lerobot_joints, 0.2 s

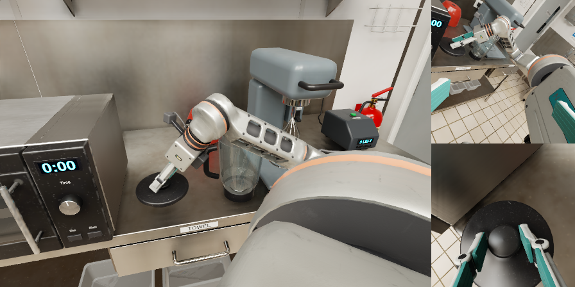R joints 2 66 16 132 -145 102 -9, 497 -443 1018, 59 11 -80, 18 -98 0, 50. L joints 54 33 -17 124 -88 93 -22, 366 73 1261, -21 -94 -26, -91 8 41, 144. Torso joints 297. Camera 94 -77 1411, 47 -75 -47, -85 -53 0
{"right_j1.pos": 2.0, "right_j2.pos": 65.8, "right_j3.pos": 16.2, "right_j4.pos": 132.1, "right_j5.pos": -145.5, "right_j6.pos": 102.4, "right_j7.pos": -8.6, "right_grip.pos": 35, "left_j1.pos": 54.3, "left_j2.pos": 33.3, "left_j3.pos": -16.9, "left_j4.pos": 123.6, "left_j5.pos": -87.9, "left_j6.pos": 92.9, "left_j7.pos": -21.5, "left_grip.pos": 100, "t1.pos": 296.8}

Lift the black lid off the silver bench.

{"right_j1.pos": 12.9, "right_j2.pos": 71.6, "right_j3.pos": 13.5, "right_j4.pos": 129.9, "right_j5.pos": -138.1, "right_j6.pos": 106.3, "right_j7.pos": -9.9, "right_grip.pos": 17, "left_j1.pos": 54.2, "left_j2.pos": 33.3, "left_j3.pos": -16.9, "left_j4.pos": 123.7, "left_j5.pos": -87.9, "left_j6.pos": 92.9, "left_j7.pos": -21.6, "left_grip.pos": 100, "t1.pos": 297.2}
